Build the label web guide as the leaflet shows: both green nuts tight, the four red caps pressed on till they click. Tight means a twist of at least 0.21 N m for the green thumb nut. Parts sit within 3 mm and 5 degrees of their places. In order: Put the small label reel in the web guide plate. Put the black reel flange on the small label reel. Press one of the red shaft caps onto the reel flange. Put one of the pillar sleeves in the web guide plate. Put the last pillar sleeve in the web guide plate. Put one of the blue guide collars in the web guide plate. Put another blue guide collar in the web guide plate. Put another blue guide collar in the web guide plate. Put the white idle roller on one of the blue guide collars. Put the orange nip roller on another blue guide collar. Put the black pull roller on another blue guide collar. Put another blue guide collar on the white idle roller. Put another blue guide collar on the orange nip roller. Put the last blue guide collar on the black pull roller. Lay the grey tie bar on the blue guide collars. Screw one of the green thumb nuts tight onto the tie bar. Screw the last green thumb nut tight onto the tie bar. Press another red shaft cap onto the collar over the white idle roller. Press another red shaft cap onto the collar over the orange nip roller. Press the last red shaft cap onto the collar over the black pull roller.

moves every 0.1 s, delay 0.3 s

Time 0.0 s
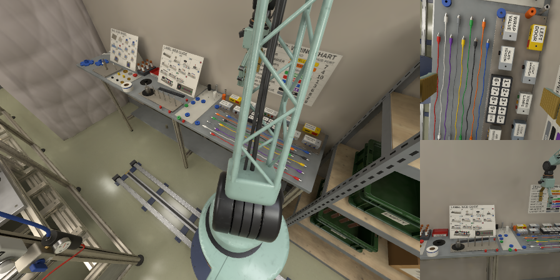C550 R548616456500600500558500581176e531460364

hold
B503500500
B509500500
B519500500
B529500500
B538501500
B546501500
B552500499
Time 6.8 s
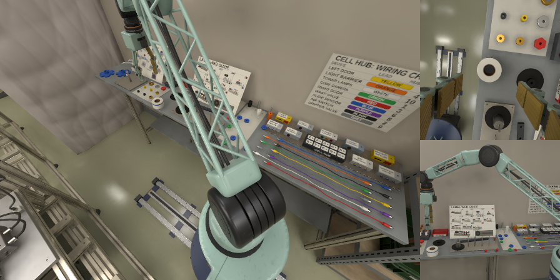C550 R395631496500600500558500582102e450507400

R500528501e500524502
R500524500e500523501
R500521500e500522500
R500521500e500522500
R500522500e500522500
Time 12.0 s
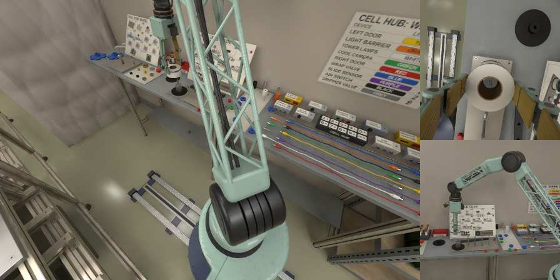C550 R443613481499600501557500582084e480475381

hold
hold
R500509500
R500517500
R499523501
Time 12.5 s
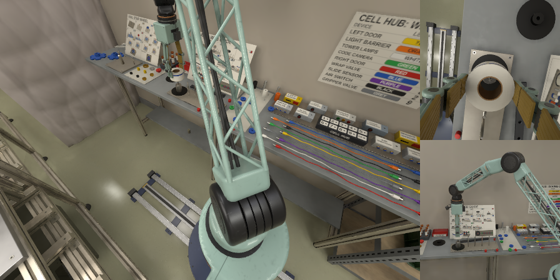C550 R444617480500600500557500582084e480477383

R499521500
R500516500
R501511499
R500510499
R500514500
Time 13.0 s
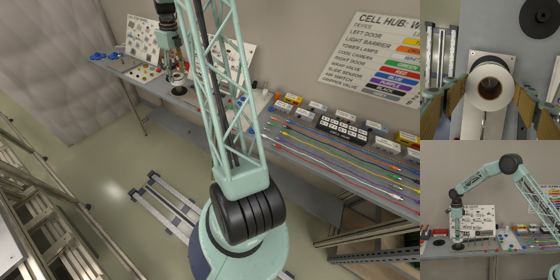C550 R444627480500600499557500582084e478481387

R500520500
R500523500
R500519500
R500511500
R500504500
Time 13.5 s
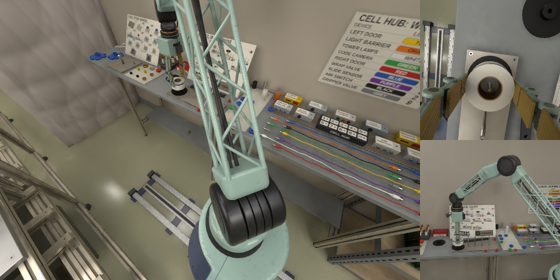C550 R444633480500600500557500582084e478483389

hold
hold
R500501500500500500512
hold
hold
hold
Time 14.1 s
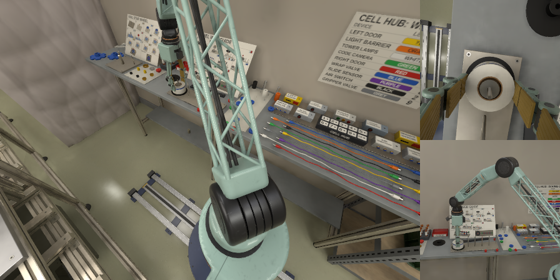C550 R444639480500600500557500582084e477485391

hold
hold
R500494500
R499484501
R497477506
R494477515
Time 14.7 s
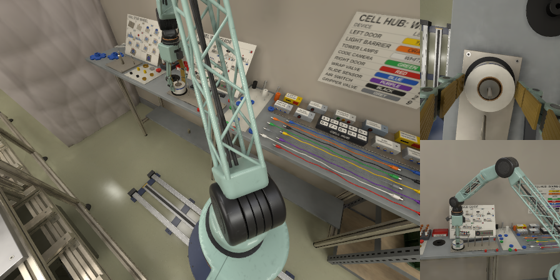C550 R444639480500600500557500582096e477485391

R490484525
R486493535
R483501543
R481504548
R480503550
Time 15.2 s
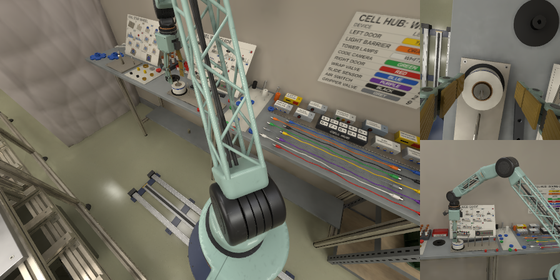C550 R440629490500600500557500582096e476487394

R479503551
R481503547
R483504541
R488507531
R492513520
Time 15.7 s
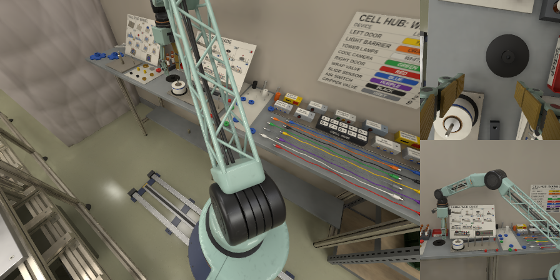C550 R429630515501600498557501582096e469511411

R496514511
hold
hold
hold
R500500500
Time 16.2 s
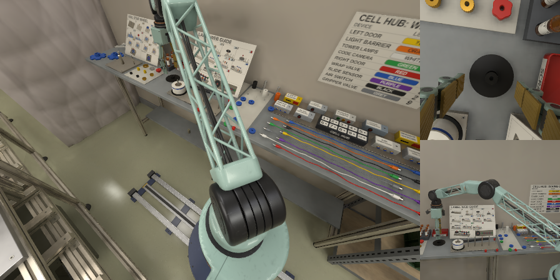C550 R426634524501600499557501582096e466523417

R500506500501500500460
R500516501501500500460
R500524501500500500460
R500526501500500500461
R500521501
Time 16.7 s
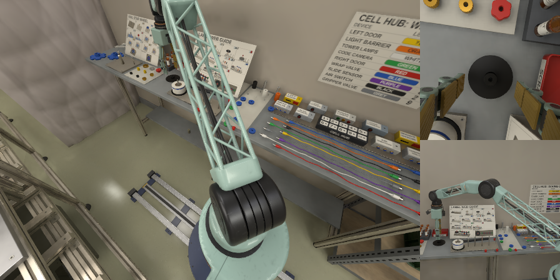C550 R425635524500600500557500582091e466522417

R500515500
R501510500
hold
hold
hold
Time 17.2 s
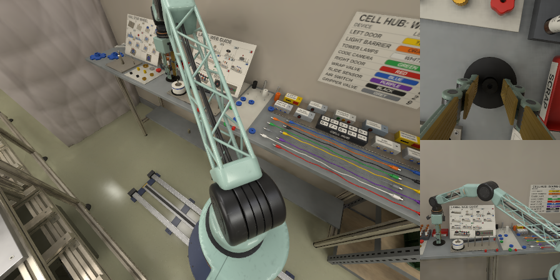C550 R426647524500600500557500582046e465526419

R499500500500500500472
hold
hold
hold
hold
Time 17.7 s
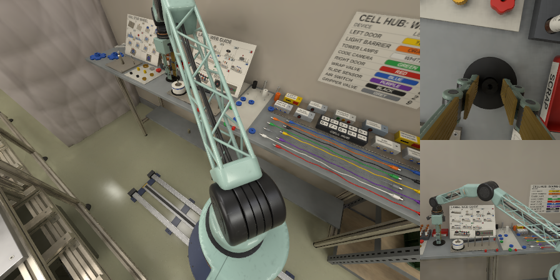C550 R426647525500600500557500582039e465526419

hold
R501498500
R501489500
R501479499
R502470495
R504468490
R508470479
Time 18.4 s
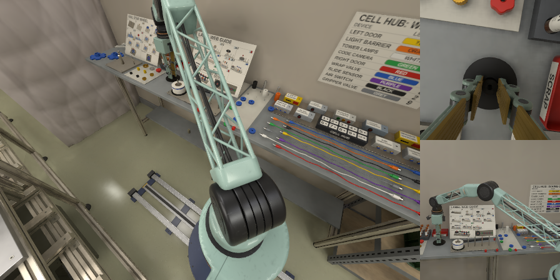C550 R426644524500600501557500582028e466524418

R512475469499500500500
R516477460
R518476456
R518476454
R518477455
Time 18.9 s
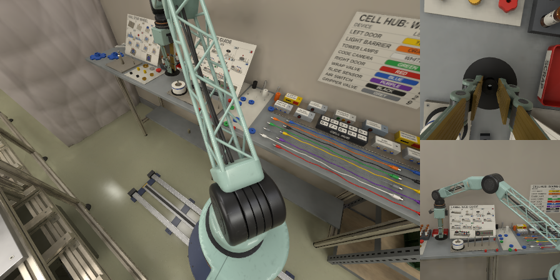C550 R430630514500600502557499582028e470504406

R518478456
R517480458
R514488464
R511498471
R507510483
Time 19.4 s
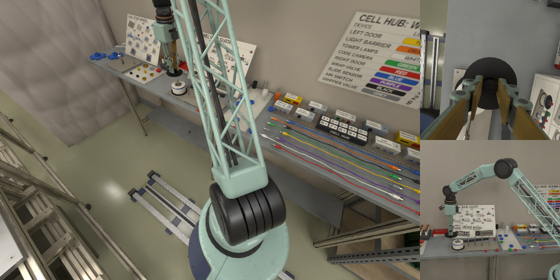C550 R440618491499600503557498582028e478481387

R503517492
R500514499
hold
hold
R500503500
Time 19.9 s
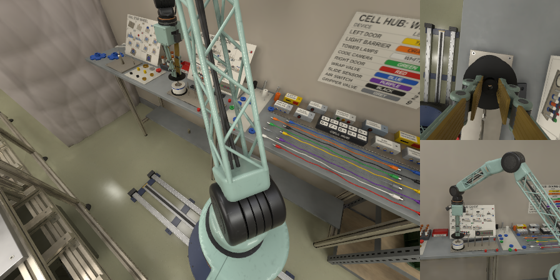C550 R444621480500600500557500582028e480478384

R500507500
R500509501
R500509501
R500514500
R500520500
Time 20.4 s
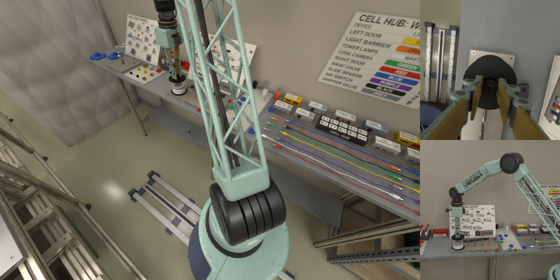C550 R444623480500600500557500582028e479479385

R500518500
R500512500
hold
R500502500
hold
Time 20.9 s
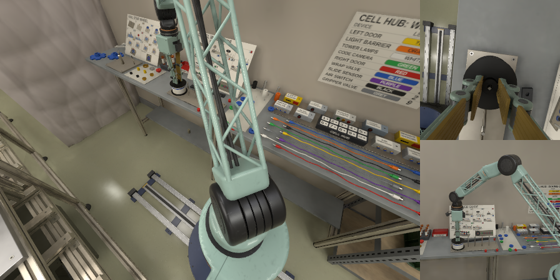C550 R444630480500600500557500582028e478481387

hold
R500500500500500500511
hold
hold
hold
hold
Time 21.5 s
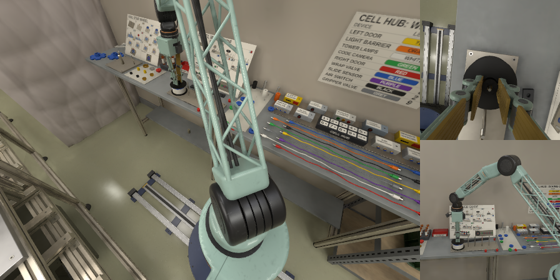C550 R444632480500600500557500582028e478482388

hold
R500495500
R500486500
R500476500
R500468500
R500468500
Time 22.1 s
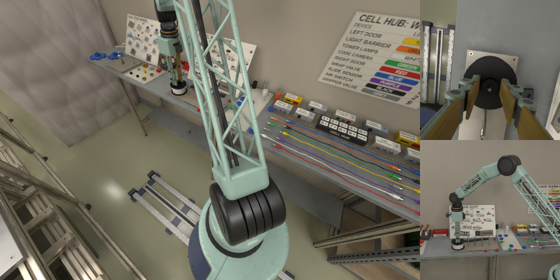C550 R444631480500600500557500582040e478481387

R500473500
R500484500
R500492500
hold
hold
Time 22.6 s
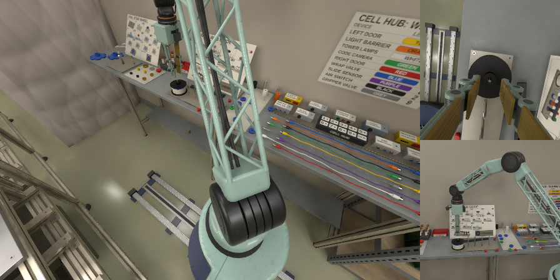C550 R444616480500600501557500582040e480476382

hold
B496500500
B485500500
B470500500
B456500500
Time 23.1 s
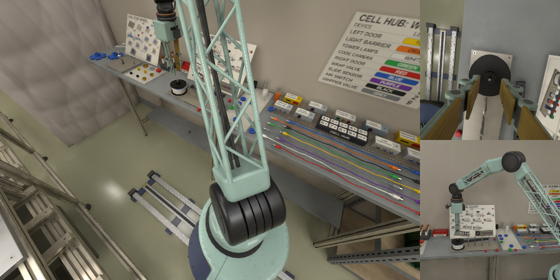C550 R444615480500600500557500582040e481476381

B449499500
B449499500
B456499500
B468500500
B484500500
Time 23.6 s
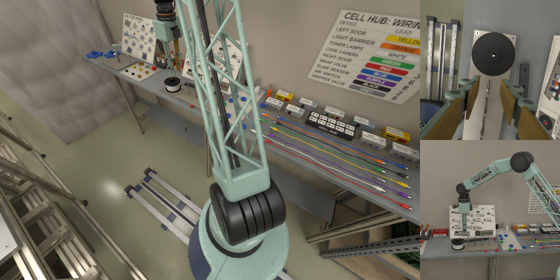C550 R444615480500600500557500582040e482476380

hold
hold
hold
hold
hold
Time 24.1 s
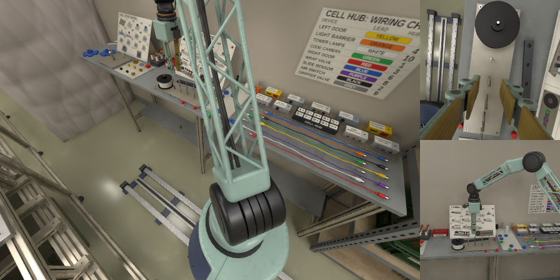C550 R444615480500600500557500582040e480476381

R511502499500500500496
R524505497
R538508495
R546510494
R552512494
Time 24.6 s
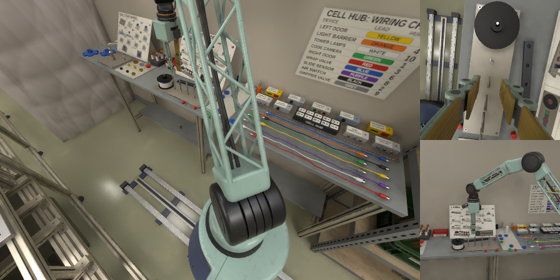C550 R447615480500600500557500582040e483475381

R553512494
R552511494
R551511494
R550511494
R549512494
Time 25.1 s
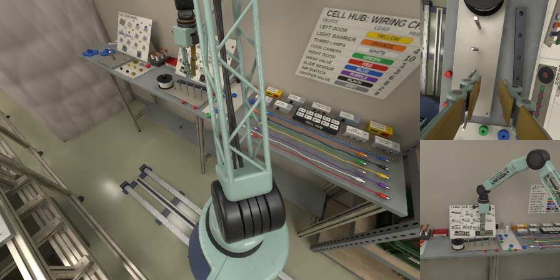C550 R472621477499600500557500582036e496471380

R542514494
R533517496
R521521498
R511522499
R503515499
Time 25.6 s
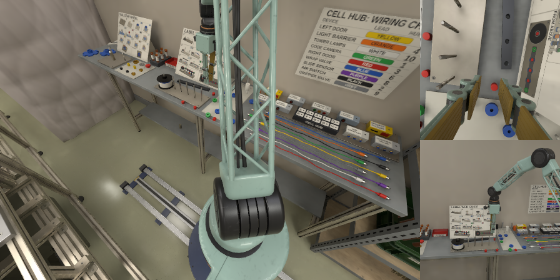C550 R494627475498600500557501582036e506471381

hold
R500499500
hold
hold
hold
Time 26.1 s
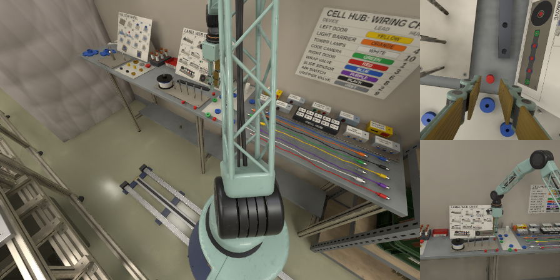C550 R500635474500600500557500582036e508473385

hold
R499499501
hold
R499500500
hold
hold
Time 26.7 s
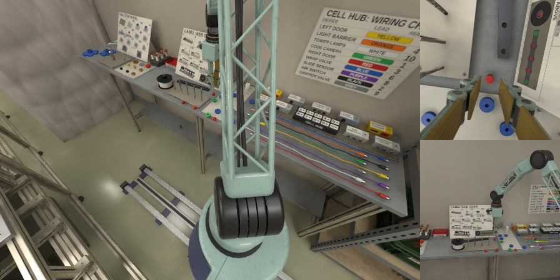C550 R500635474500600500557500582036e508473385

R500510500
R501520500
R501526500
R500524499
R500518499
R500513499
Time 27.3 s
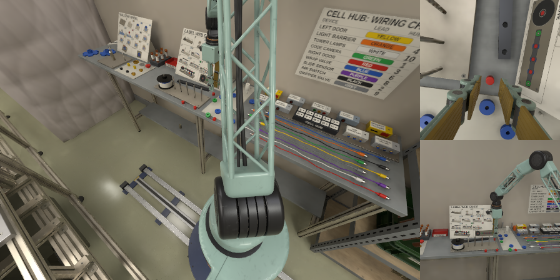C550 R500640474500600500557500582036e508476388

R500506500
hold
hold
hold
R500500500500500500473
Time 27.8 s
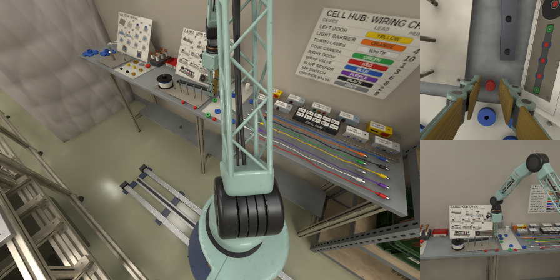C550 R500648474500600500557500582036e507479391

hold
hold
hold
hold
hold
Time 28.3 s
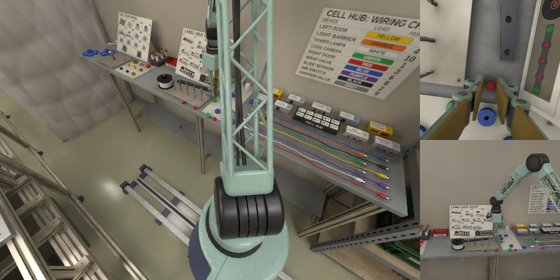C550 R500647474500600500557500582018e507479391

R500498500
R500489500
R499479500
R495471501
R489469503
R478472506
R467478510
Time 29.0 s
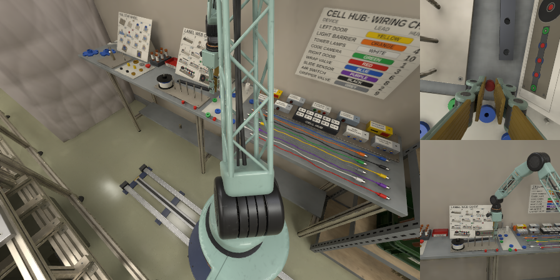C550 R500641474500600501557499582017e507475387

R458482513
R453482515
R451482515
R451483515
R451484515
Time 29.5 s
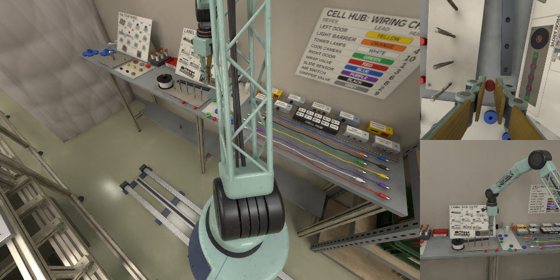C550 R487629477501600500557500582017e501474384

R450487515
R449489515
R449493516
R448496516
R448498516
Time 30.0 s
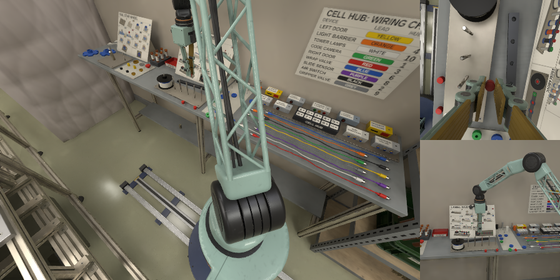C550 R459620486501600500557500582017e485479387

R448499516
R450500515
R457501513
R466503511
R479509507
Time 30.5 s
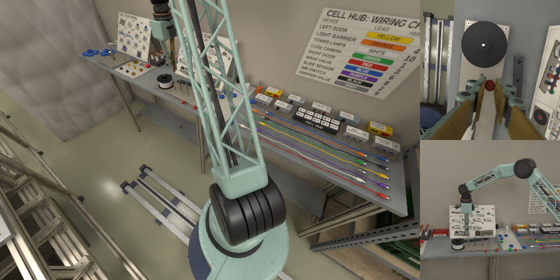C550 R432617494501600499557500582017e471490393

R490515504
R497512501
hold
hold
hold
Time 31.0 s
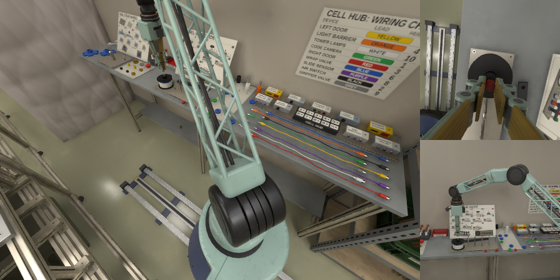C550 R419621498501600500557500582017e465496397

hold
hold
R500504501
R500507501
R500509500
R500508500
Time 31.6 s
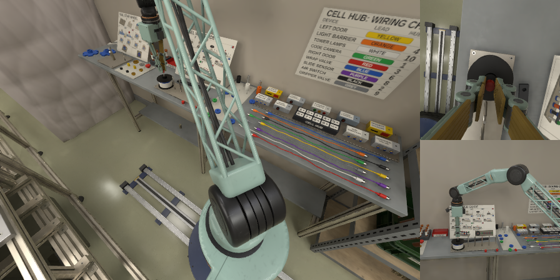C550 R419621497500600500557500582017e465495397

R500508500
R500509500
R500509500
R500507500
hold
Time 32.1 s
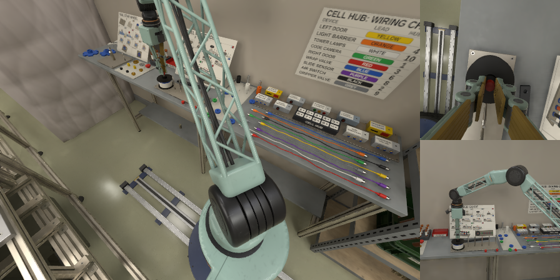C550 R419626498500600500557500582017e464497398

hold
R500505500
R500502500
R500500501
R500498501
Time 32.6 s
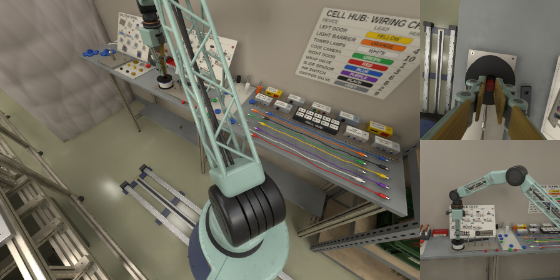C550 R419627498500600500557500582017e464497398

hold
hold
R500500500500500500500
hold
hold
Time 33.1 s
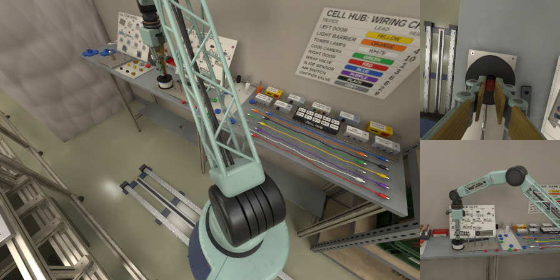C550 R419627498500600500557500582017e464497398

hold
R500500500500500500516
hold
hold
hold
hold
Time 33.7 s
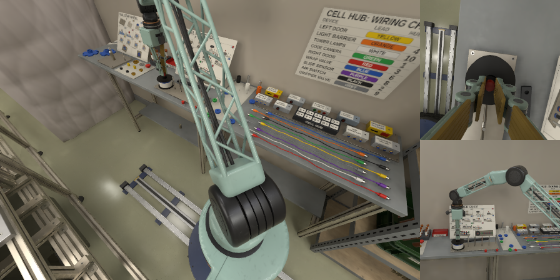C550 R419627497500600500557500582018e464497398

hold
R500495500
R501483500
R506474499500501500500
R517476497501505500500
R530486495501509501500
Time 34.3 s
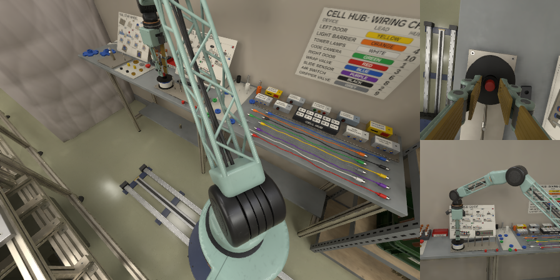C550 R419625497500600500557500582034e465496397

R542494492501512502500
R550500490501514502500
R555503489501516502500
R557503488501517501500
R557503488501516501500
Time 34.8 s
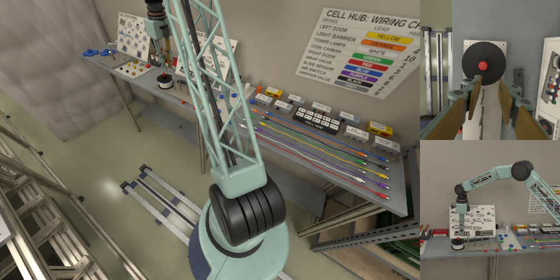C550 R433617495498600502568500573034e476485391

R556502489502516501500
R557502489502516500500
R557503489502516500500
R557504489501517499500
R557503489501517499500
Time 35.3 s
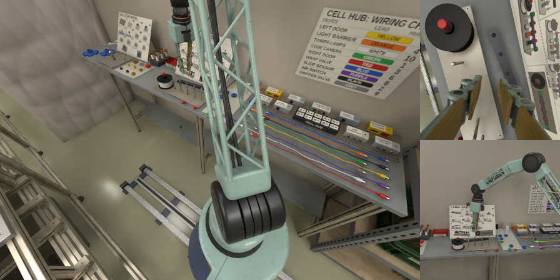C550 R463619489495600507587501550034e493474384

R557503489502516499500
R558503489502516499500
R556503489502516499500
R556503491502516499500
R558503493502517498500
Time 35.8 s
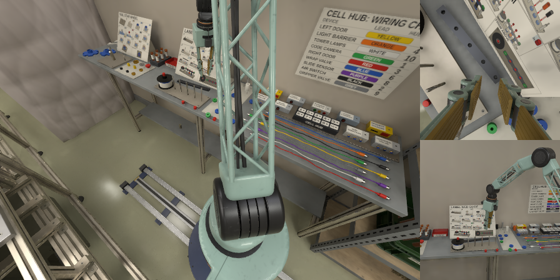C550 R493621484496599513598501522034e508468377

R559503496502517498500
R557503500502516498500
R558503503502516498500
R558503507502517497500
R558503509502517497500
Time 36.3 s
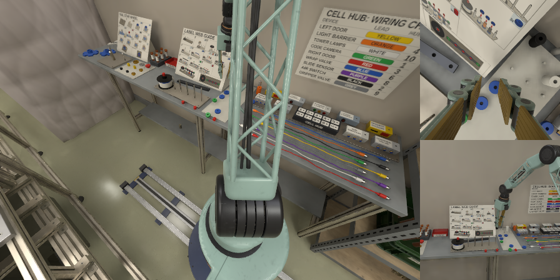C550 R523622480500598518600502492034e521465373

R558503509502517497500
R558503510503517497500
R557503510503516496500
R553503509502515496500
R544502508502512497500
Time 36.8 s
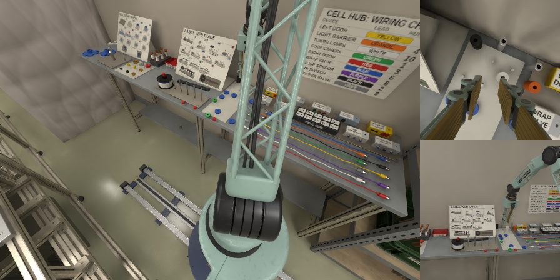C550 R554624484506598520593502462034e534468376

R530501506502509497500
R515500503
hold
hold
hold
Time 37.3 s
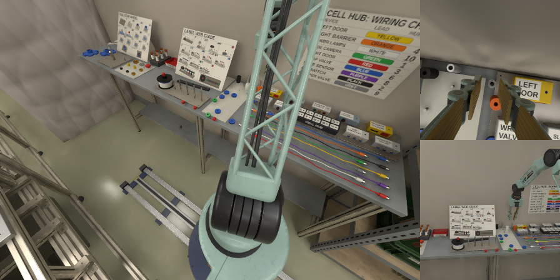C550 R576625488513597521582501443034e541471379

R498509501
R498518501
R499526501
R500526500
R500523500
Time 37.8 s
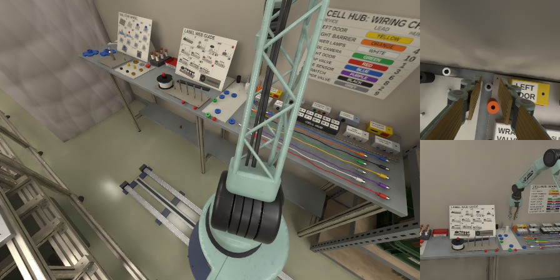C550 R576627488515597521582500443034e541473381

R500520499
R500514500
R500510500
hold
hold
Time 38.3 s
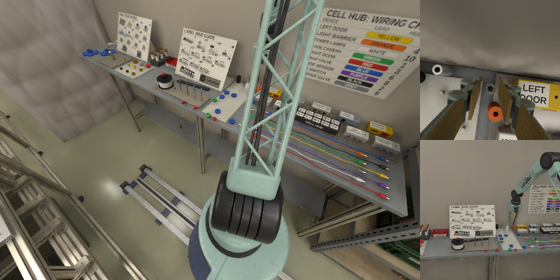C550 R576639488515597521582500443034e542477387

hold
hold
hold
hold
R500501500
hold
